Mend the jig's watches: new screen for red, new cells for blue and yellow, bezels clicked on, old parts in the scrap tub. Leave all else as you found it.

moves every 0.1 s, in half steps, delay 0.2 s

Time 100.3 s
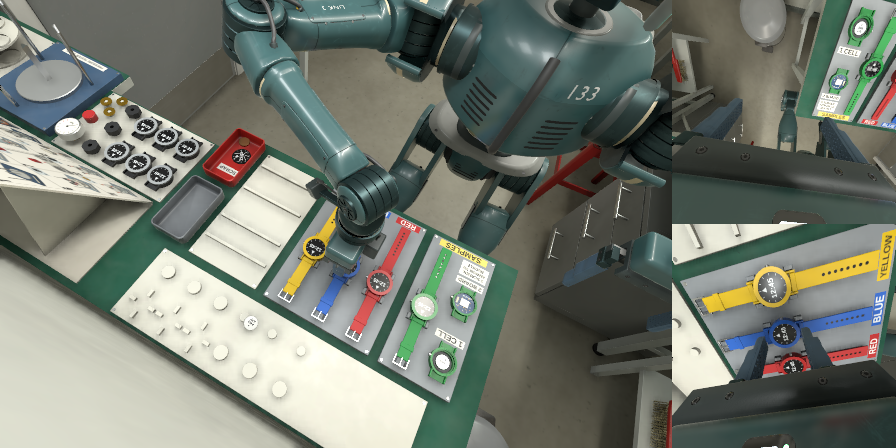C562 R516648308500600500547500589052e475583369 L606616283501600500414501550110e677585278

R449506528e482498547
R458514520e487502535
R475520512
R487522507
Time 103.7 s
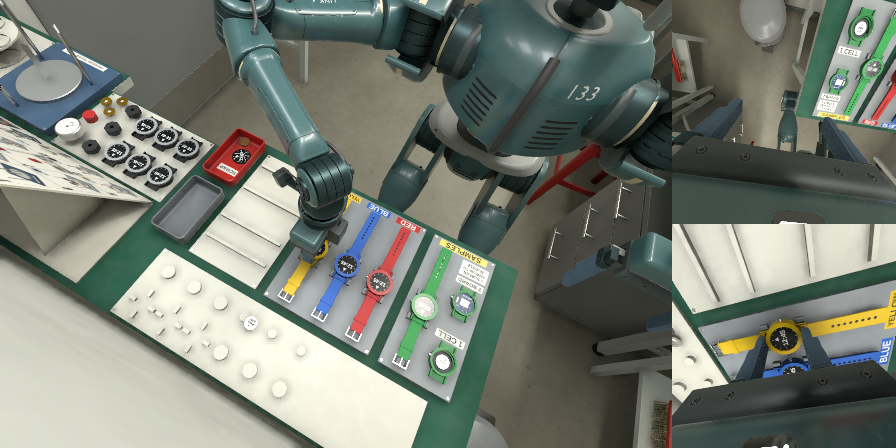C562 R503654315500600499547501588047e469587381 L606616283501600500414501550110e677585278

R472474518500476500500
R455482528500464500500
R442490537502454500500
R434496544502450498500e488506565
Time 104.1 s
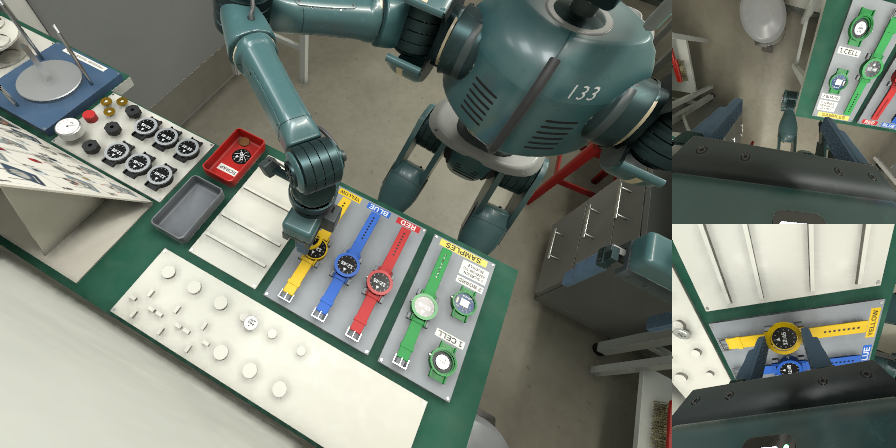C562 R499648318500600500534500594047e469585385 L606616283501600500414501550110e677584278

R427500548500448498500e492504568
R425504548500446500500
R428508546500446500500
R438518541502452500500
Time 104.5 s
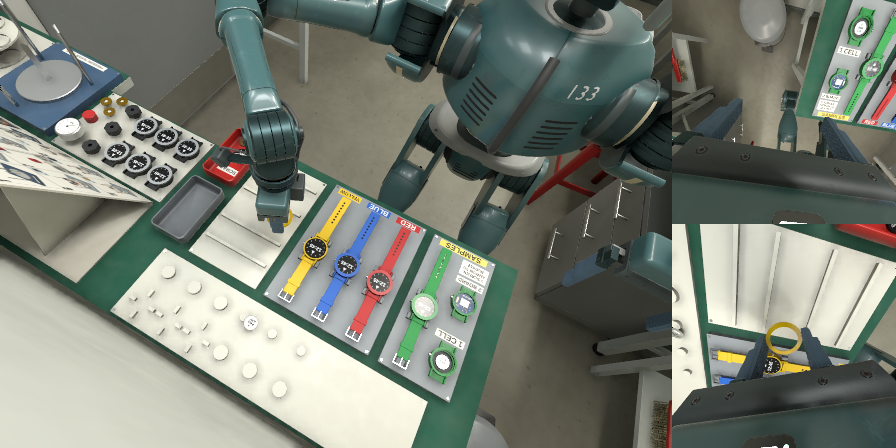C562 R483647328500600500496500600047e466586399 L606616283501600500414501550110e677585278

R451528532502456500500
R470534519500466500500
R485536511500476500500
R494532503500486500500
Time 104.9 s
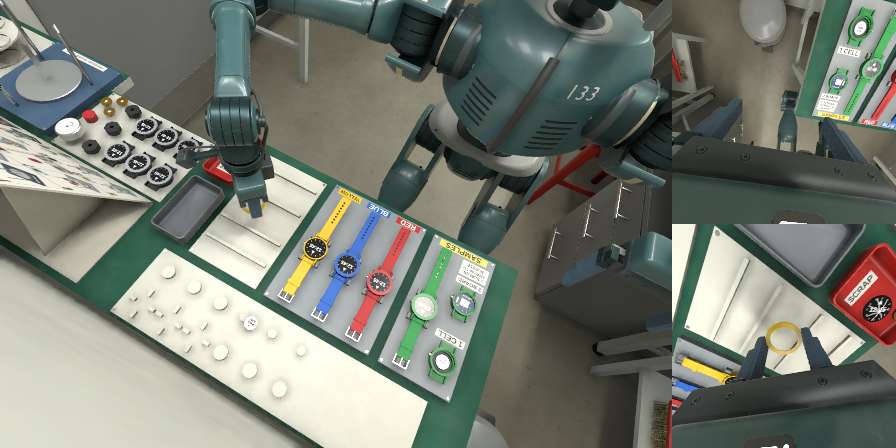C562 R471651335500600500462500592047e466590409 L606616283501600500414501550110e677585278

R500528500
R500518498
R500510500
R500506500
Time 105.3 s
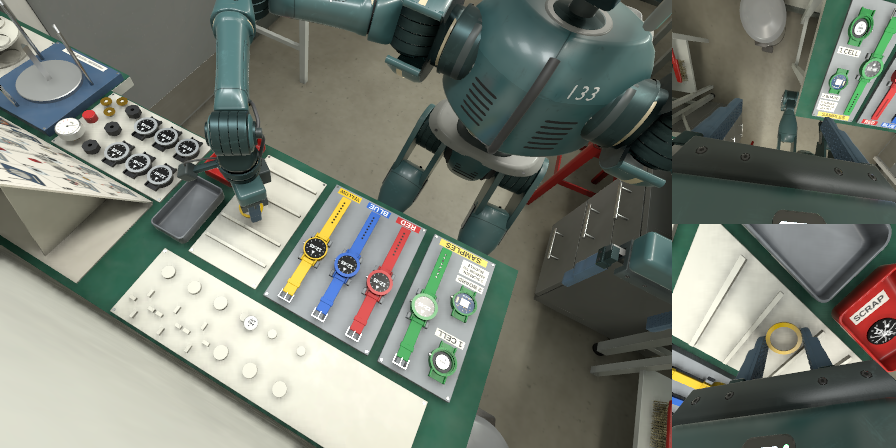C562 R470658336500600500454500589047e466592410 L606616283501600500414501550110e677585278

R500502500500500500510
R500500500500500500507
hold
hold
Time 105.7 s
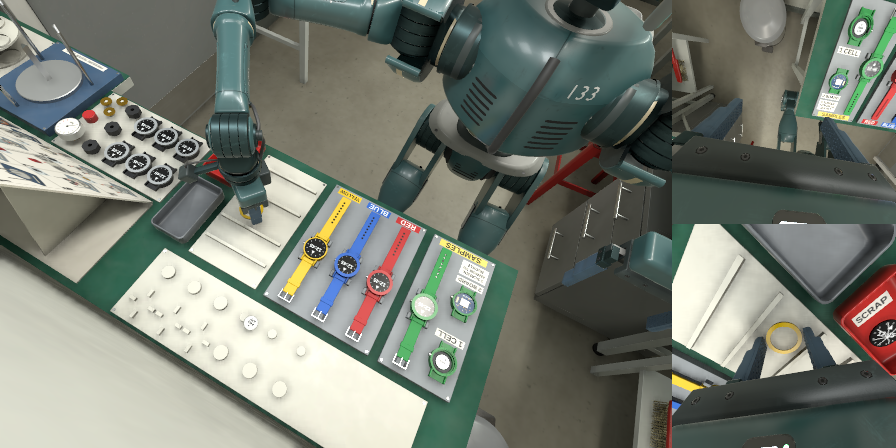C562 R470659336500600500454500589056e466593410 L606616283501600500414501550110e677585278

hold
hold
R502482498
R504460496500500500490
R517448489
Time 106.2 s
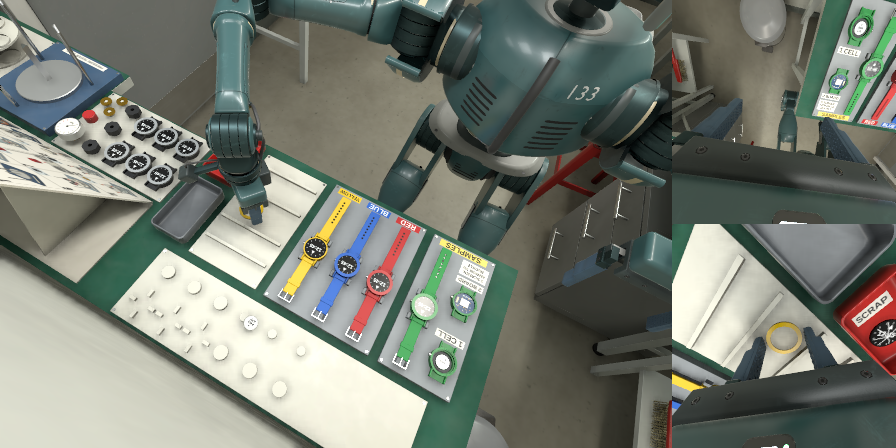C562 R470659336500600500454500589054e466593410 L606616283501600500414501550110e677585278

R534450477
R562464459e500476454
R585482445e502476432
R592496440e507480418
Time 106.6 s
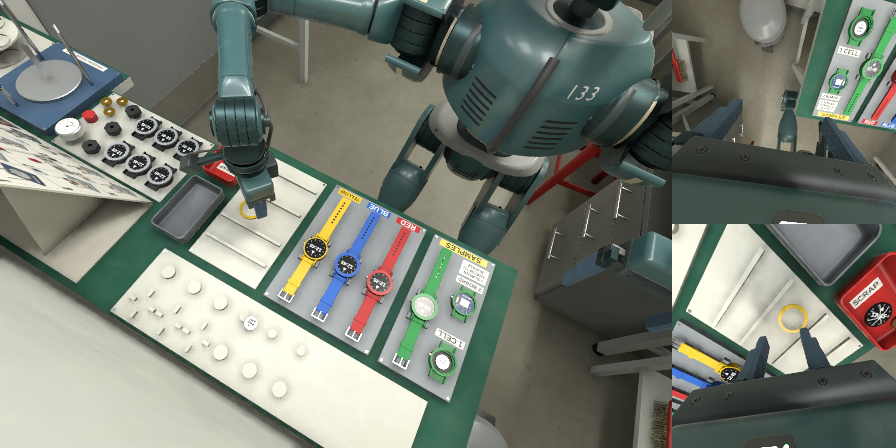C562 R476648332500600500454500589044e466590408 L606616283501600500414501550110e677585278

R590502442500500502500
R576508453
R562514461
R539520473
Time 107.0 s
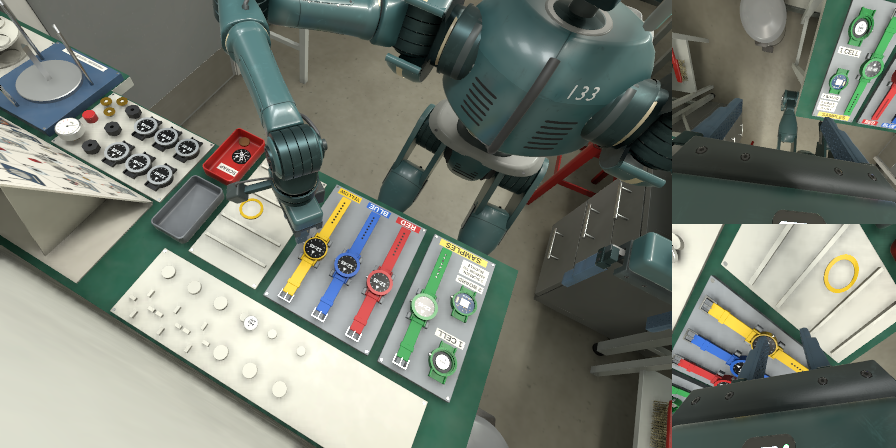C562 R495647320499600500454499589044e467585391 L606616283501600500414501550110e677585278

R521522486
R508520495
R502512498
hold
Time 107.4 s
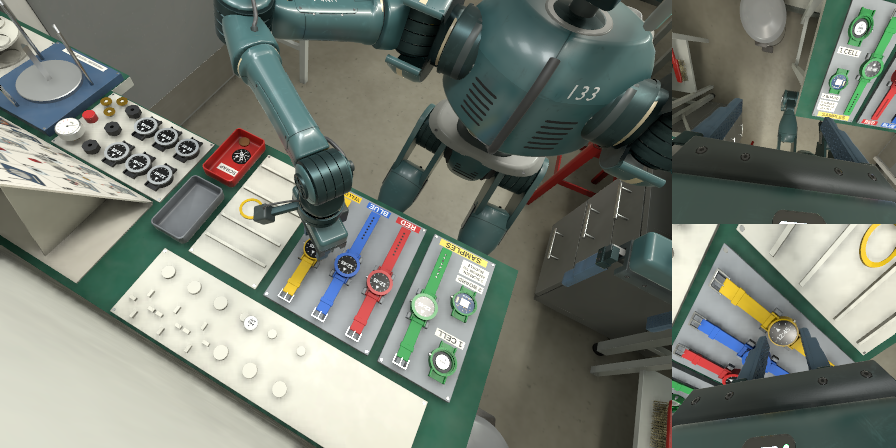C562 R503652315500600500454499589044e469586381 L606616283501600500414501550110e677585278

hold
hold
R500506500
R500512500
R498512500
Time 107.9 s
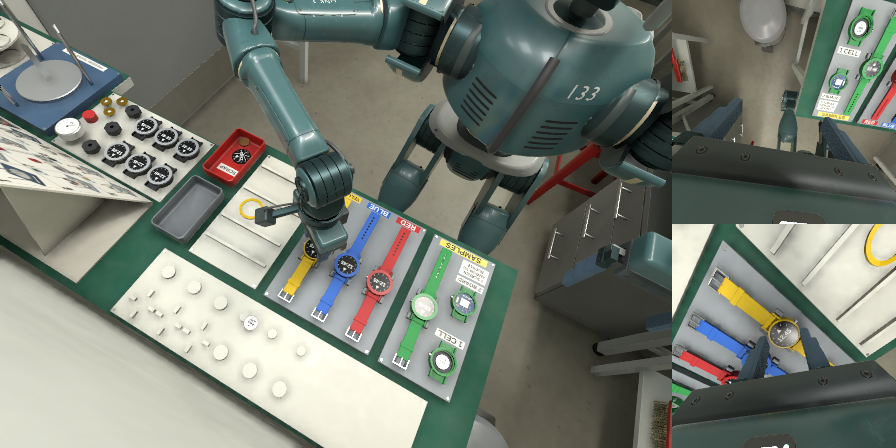C562 R503653315500600500454500589044e469587381 L606616283501600500414501550110e677585278

R498510500
R500506500
hold
hold
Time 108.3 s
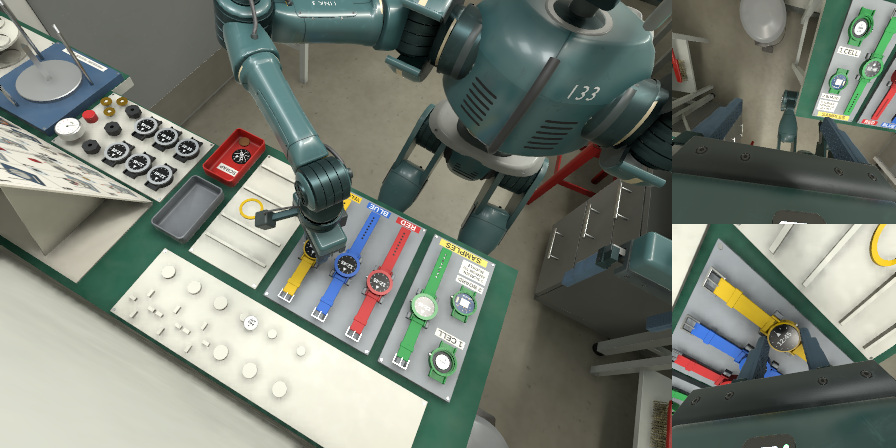C562 R503655315500600500454500589044e469588381 L606616283501600500414501550110e677585278

R500502500500500500494
hold
hold
R500502500500500500497
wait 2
R500500500
R500488500
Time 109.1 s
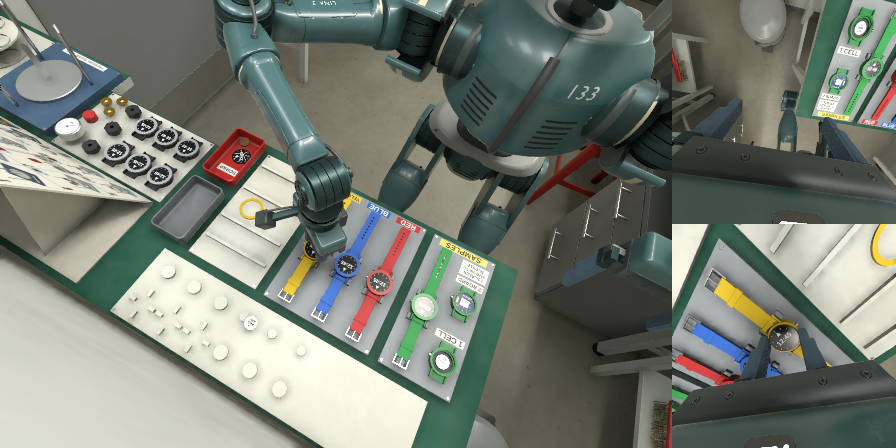C562 R503655315500600500454500589040e469588381 L606616283501600500414501550110e677585278

R498474502
R487466511
R474466522
R455476534e490490549
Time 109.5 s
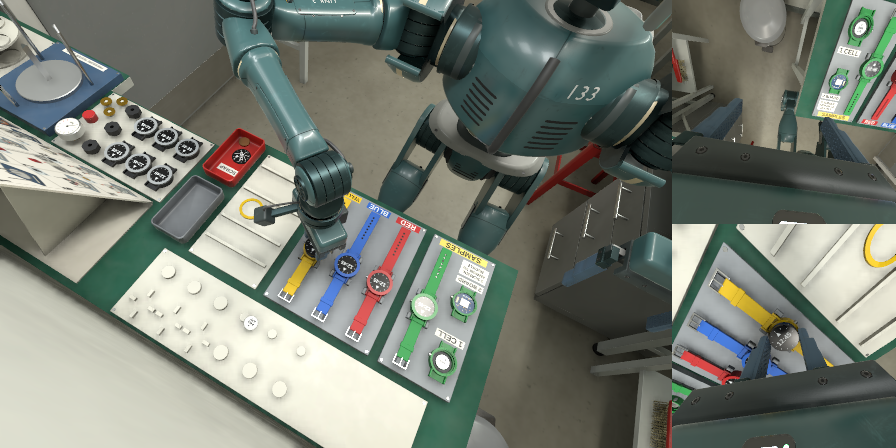C562 R503651315500600500454500589039e469587381 L606616283501600500414501550110e677585278

R438492545
R438510545
R446526541
R465536527502500500500
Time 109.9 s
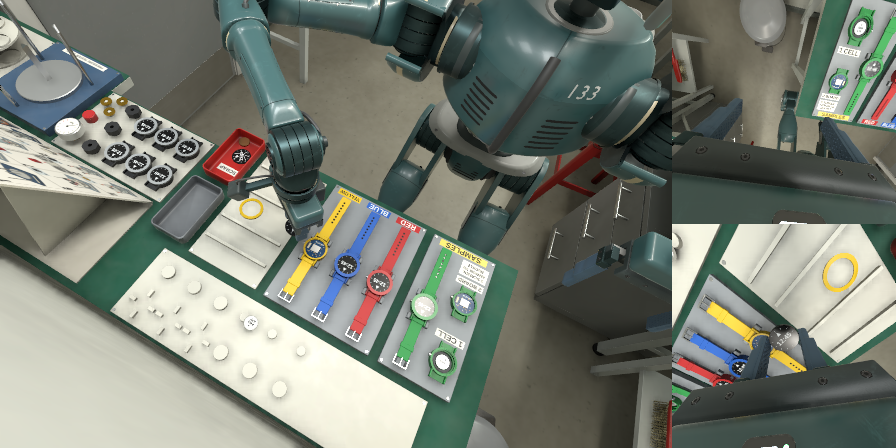C562 R491647323500600499454500589039e467585392 L606616283501600500414501550110e677584278

R483538513
R494534503
R498528500
R500520500
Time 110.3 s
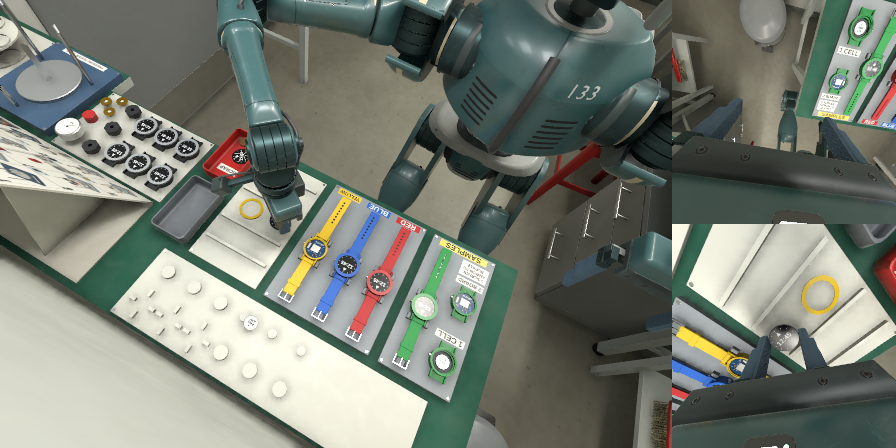C562 R485655328500600500454500589039e466589400 L606616283501600500414501550110e677584278

R500512500
hold
R500502500500500500507
hold
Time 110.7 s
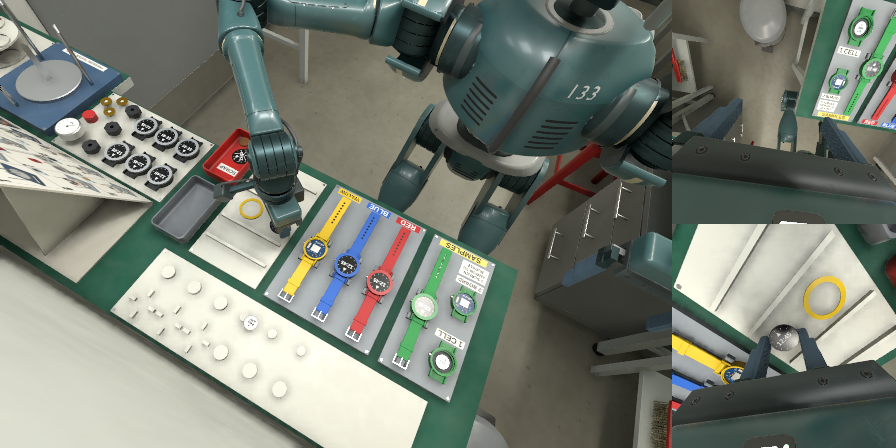C562 R485659328500600500454500589040e466591399 L606616283501600500414501550110e677584278

hold
hold
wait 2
R500480500
R502460498500502498478
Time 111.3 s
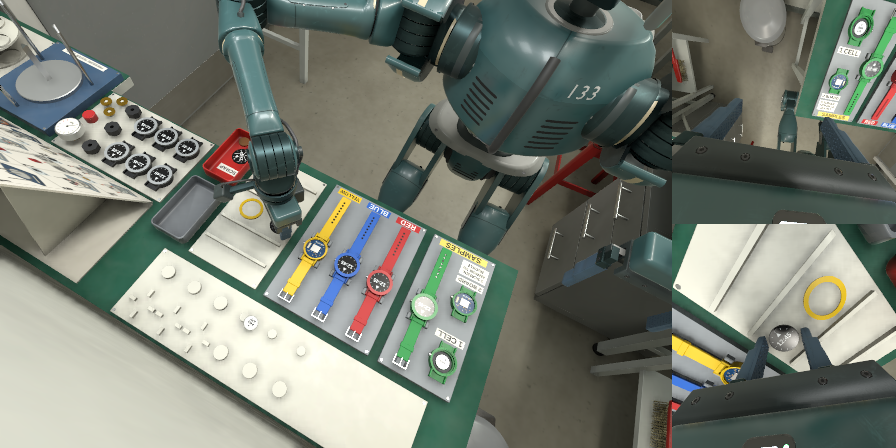C562 R485659328500600500454500589046e466591399 L606616283501600500414501550110e677584278

R506456497499512494500
R511462493499524492500e502484498
R524468482501536488500e503482486
R539472473499546484500
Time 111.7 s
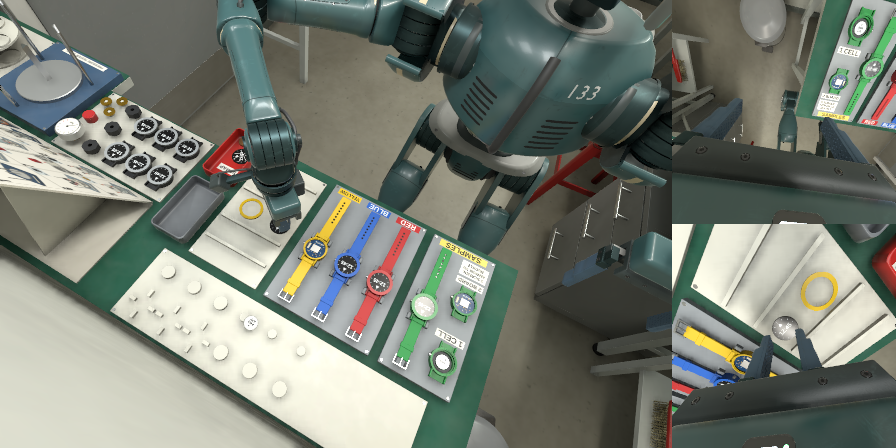C562 R486651328503600500460502592028e466589400 L606616283501600500414501550110e677584278

R547482466500550480500
R549494464500552480500
R549504464500554480500
R545506468498552480500
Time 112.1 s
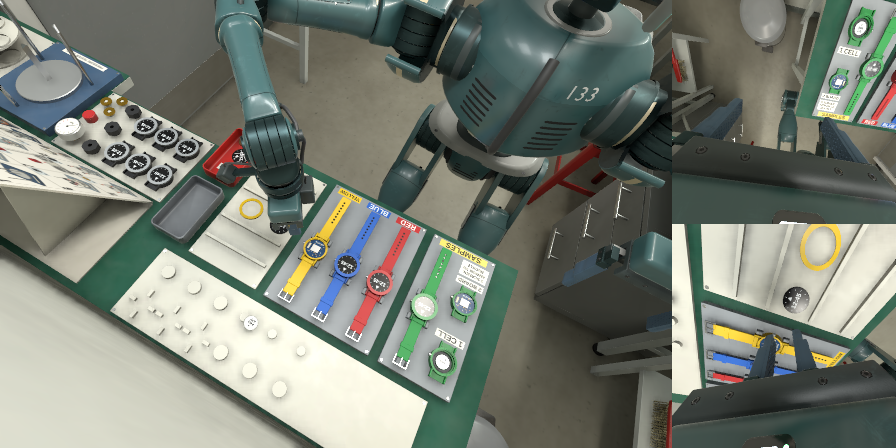C562 R494646322515599497495504600024e466587396 L606616283501600500414501550110e677585278

R536512475498548482500
R524520482499542484500
R513520489499534488500
R505518494501524492500e500500504
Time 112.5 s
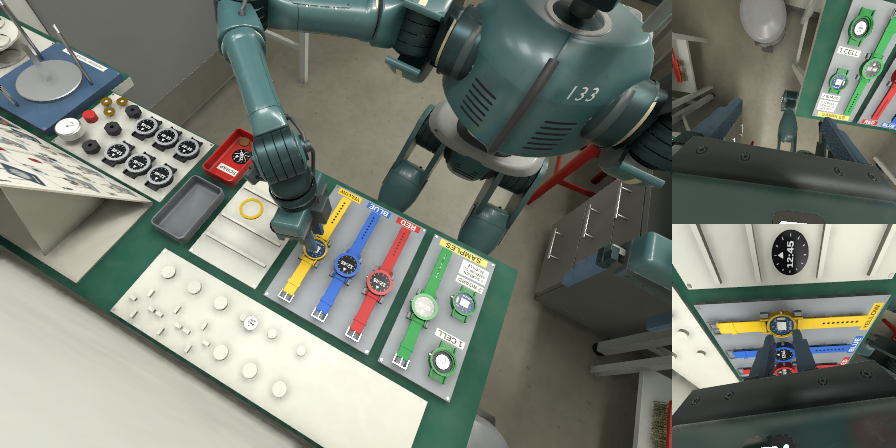C562 R503648315527596488533502594024e466589393 L606616283501600500414501550110e677585278

R502514498500512496500e500496502
R500508498e500502500
hold
hold
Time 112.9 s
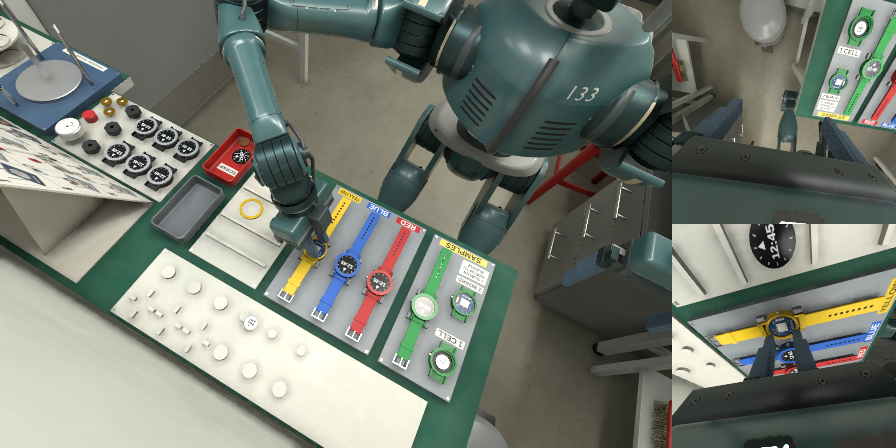C562 R505652314530594484547500588024e466590394 L606616283501600500414501550110e677585278

R500500500
hold
R500502500500500500492
R500504500
R500506502
